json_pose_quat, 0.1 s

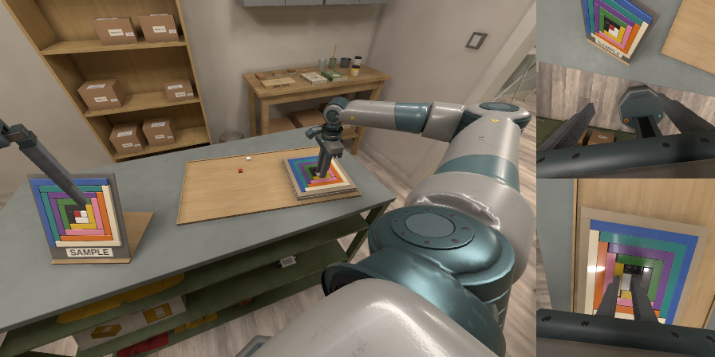R 438 -600 903, 0 0 -100, 88 -47 0, 23. L 494 123 1183, 0 0 -100, 0 -100 0, 128. Base. Head -40 44. Camera 118 -55 1440, 55 -46 -69, -64 -77 0
{"right": {"position": [0.438, -0.600, 0.903], "rotation": [0.000, -0.858, -0.513, -0.001], "gripper": 0.023}, "left": {"position": [0.494, 0.123, 1.183], "rotation": [0.001, -1.000, -0.001, 0.001], "gripper": 0.128}, "base": [0.000, 0.000, 0.000], "head": [-0.692, 0.765]}

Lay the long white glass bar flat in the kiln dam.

{"right": {"position": [0.444, -0.596, 0.914]}, "left": {"rotation": [0.000, -1.000, -0.001, 0.001]}}
